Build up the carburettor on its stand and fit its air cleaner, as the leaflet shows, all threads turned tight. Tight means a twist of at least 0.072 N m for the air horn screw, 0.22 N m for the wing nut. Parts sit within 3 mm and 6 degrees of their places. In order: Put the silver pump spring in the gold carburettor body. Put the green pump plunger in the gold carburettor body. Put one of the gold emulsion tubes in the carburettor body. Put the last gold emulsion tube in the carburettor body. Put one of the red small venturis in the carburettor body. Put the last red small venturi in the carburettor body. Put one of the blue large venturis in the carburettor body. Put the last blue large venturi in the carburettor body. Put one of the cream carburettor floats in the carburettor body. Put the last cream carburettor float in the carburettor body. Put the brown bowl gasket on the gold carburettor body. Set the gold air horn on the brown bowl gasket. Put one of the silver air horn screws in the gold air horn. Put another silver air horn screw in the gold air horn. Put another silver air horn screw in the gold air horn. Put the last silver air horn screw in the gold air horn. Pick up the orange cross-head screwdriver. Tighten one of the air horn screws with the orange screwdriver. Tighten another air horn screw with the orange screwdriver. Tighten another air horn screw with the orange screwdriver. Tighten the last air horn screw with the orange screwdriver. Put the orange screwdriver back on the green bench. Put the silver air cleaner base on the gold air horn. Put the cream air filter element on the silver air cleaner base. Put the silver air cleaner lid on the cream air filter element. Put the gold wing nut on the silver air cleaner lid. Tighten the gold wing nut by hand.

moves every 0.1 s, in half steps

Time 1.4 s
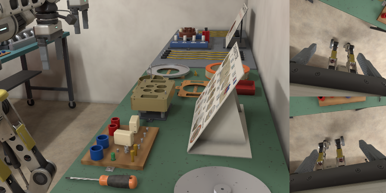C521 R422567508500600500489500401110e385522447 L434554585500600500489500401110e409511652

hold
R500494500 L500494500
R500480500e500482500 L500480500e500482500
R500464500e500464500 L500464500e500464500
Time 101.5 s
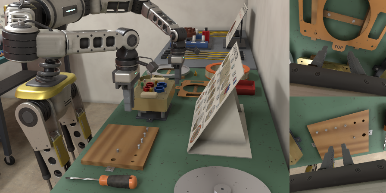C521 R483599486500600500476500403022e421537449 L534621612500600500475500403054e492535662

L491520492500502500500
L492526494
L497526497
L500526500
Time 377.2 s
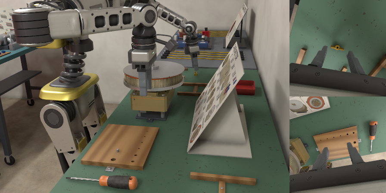C521 R496582475500600500476500403050e433526439 L564623668514599500502500400054e494534682

L503534500
L503536500500502500500
L502526501
L503512500
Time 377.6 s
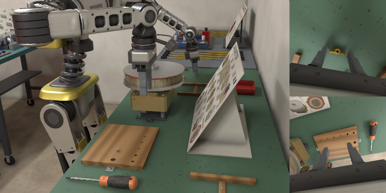C521 R496582475500600500476500403050e433526439 L564630668514599500500500400054e497537680

hold
hold
L500498500500500500493
hold
L500500500500500500493
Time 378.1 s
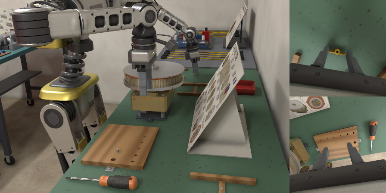C521 R496582475500600500476500403050e433526439 L565630668514599500500500400047e497537680

hold
L500500500500500500493
hold
hold
hold
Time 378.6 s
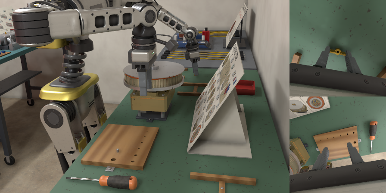C521 R496582475500600500476500403050e433526439 L565630667514599500500500400041e497537680

L495478493
L488456480501496498500
L476450454500490500500
L463454431502486501500
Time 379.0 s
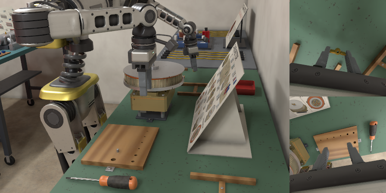C521 R496582475500600500476500403050e433526439 L561621660514599501506500400041e493534682

L458456422502486501500
L458456419499486502500
L458456422499484502500
L458456422500484500500e507486498
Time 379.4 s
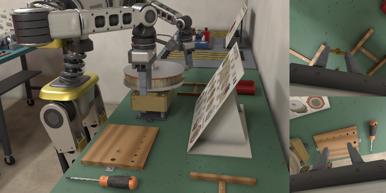C521 R496582475500600500476500403050e433526439 L551611643514599503517501401041e491532684

L458454419498484499500e514486493
L457456420499484502500e517490486
L457456420499484502500e525486479
L458456419500484500500e534482474
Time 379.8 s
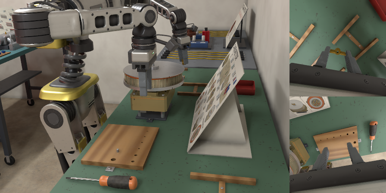C521 R496582475500600500476500403050e433527439 L542601624514599504529500404041e495529681

Re502494501 L459456420500484500500e539486468
L458456422499484502500
L457456420499484502500
L457456420500484500500
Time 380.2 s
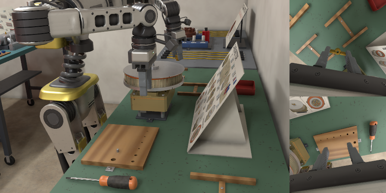C521 R496582475500600500476500403050e433526439 L533591607513599506540500408041e505525673

L458456419500482500500
L458458419499482502500e548468436
L458458419499482502500
L457460420500480500500
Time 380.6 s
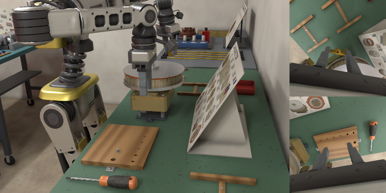C521 R496582475500600500476500403050e433526439 L523581589512599508552500415041e516519658

L456464418500482500500
L456466418499482502500
L456470415497484500500e522470404
L455476414498486499500e516470399
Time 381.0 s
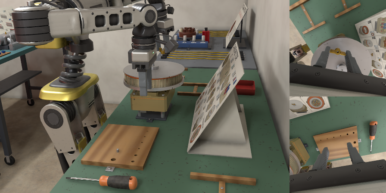C521 R496582475500600500476500403050e433526439 L514574570511599509563500422041e523513638

L453486412500486500500e510480397
L455498416500486500500
L467510436498488499500
L479516462497492500500
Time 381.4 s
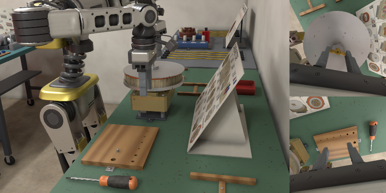C521 R496582475500600500476500403050e433526439 L505575554511599510570500429041e524510616

L491512485
L498506496
hold
hold
hold
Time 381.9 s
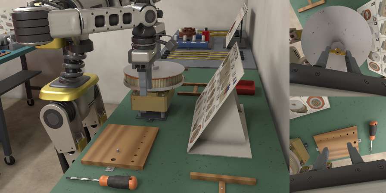C521 R496582475500600500476500403050e433526439 L505576553510599510571500429041e524511614

L502500501
L502504501
L502508501
L500510500
L500510500
